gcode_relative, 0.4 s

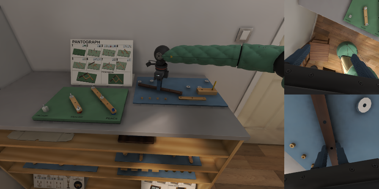R 840 -194 34, 0 0 -100, 88 -47 0, 23. L 548 542 485, 0 0 -100, 0 -100 0, 110. Base. Head -6 34. Camera 149 -7 465, 82 -9 -57, -11 -99 0

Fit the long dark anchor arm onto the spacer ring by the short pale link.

T1 G91 G1 X-2.4 Y23.5 Z47.6 A-0.1 B0.0 C3.0 S0.0
